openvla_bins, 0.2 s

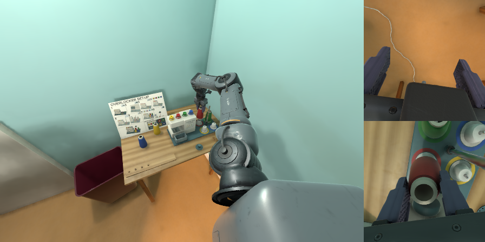R 156 -96 1000, 12 62 77, 71 48 -50, 43. L -302 609 510, 0 72 69, 7 -69 72, 94. Base. Head -86 44. Camera 802, 0 -72 -69

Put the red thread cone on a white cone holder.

127 138 138 128 128 128 90 128 128 128 128 128 128 255 128 128 128 128 128
